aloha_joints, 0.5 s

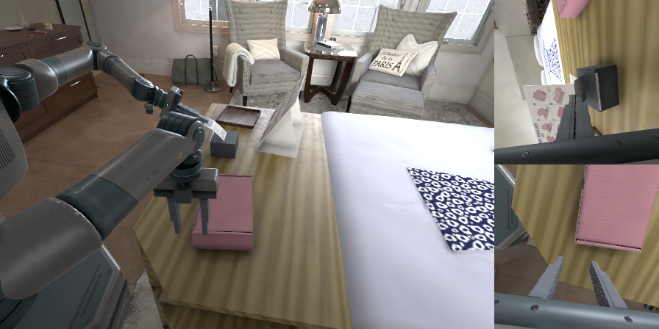R joints 97 28 -90 93 97 -93 -23, 634 -115 126, 0 0 -100, 100 -3 0, 53. L joints 78 87 -91 133 19 -41 -16, 610 423 135, 90 -10 -42, -42 5 -91, 0. Torso joints 445. Base. Camera 738 -562 641, 4 81 -59, 100 -2 4
[1.369, 1.524, -1.590, 2.320, 0.323, -0.718, -0.272, 0.00, 1.698, 0.481, -1.567, 1.619, 1.685, -1.624, -0.402, 0.41, 0.445, 0.000, 0.000, 0.000]

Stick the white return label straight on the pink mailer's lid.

[1.471, 1.238, -1.640, 2.435, 0.289, -1.125, -0.121, 0.00, 1.729, 0.229, -1.581, 1.299, 1.588, -1.570, -0.474, 0.13, 0.446, 0.000, 0.000, 0.000]
